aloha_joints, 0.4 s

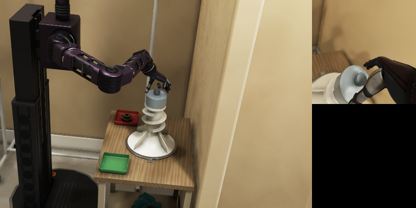R joints 84 43 -88 116 -125 68 -122, 502 -64 309, -1 1 -100, 93 36 0, 81, tips 13 -11 103, 20 89 104, 5 90 105, -9 34 55, -18 33 50. Torso joints 724. Base. Camera 472 -1764 1208, 2 87 -50, 99 4 10
[1.460, 0.753, -1.531, 2.030, -2.188, 1.189, -2.124, 1.00, 0.013, -0.011, 0.103, 0.020, 0.089, 0.104, 0.005, 0.090, 0.105, -0.009, 0.034, 0.055, -0.018, 0.033, 0.050, 0.724, 0.000, 0.000, 0.000]

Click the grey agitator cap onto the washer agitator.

[1.478, 0.751, -1.521, 2.032, -2.164, 1.204, -2.129, 1.00, 0.013, -0.011, 0.103, 0.020, 0.089, 0.104, 0.005, 0.090, 0.105, -0.009, 0.034, 0.055, -0.018, 0.032, 0.050, 0.724, 0.000, 0.000, 0.000]
